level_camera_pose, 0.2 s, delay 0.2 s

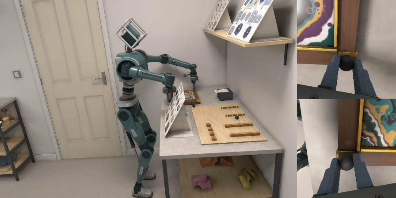R 118 712 1961, 0 100 0, 98 0 19, 23. L 382 710 2244, 0 100 0, 23 0 97, 23. Base. Camera 770, -3 33 94, 99 11 0
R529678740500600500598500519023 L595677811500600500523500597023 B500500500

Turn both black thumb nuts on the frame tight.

R529678741500600500570500429013 L596677811500600500594500535013
